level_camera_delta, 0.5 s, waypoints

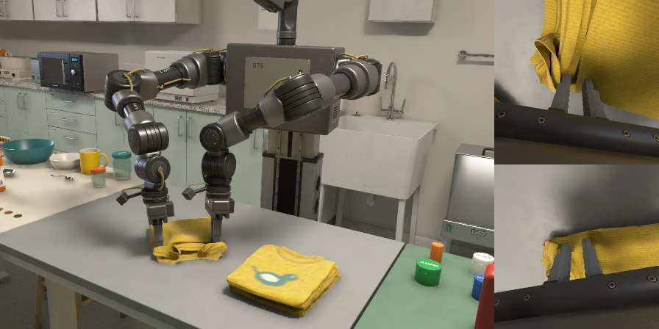R -216 535 1103, 9 99 -10, -26 12 96, 18. L -69 532 1143, -2 99 -13, -25 12 96, 19. Base. Camera 1318, 1 27 96, 100 -3 0

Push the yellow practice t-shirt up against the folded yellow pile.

R502501493500500500515 L502502493500500500515 B500500500
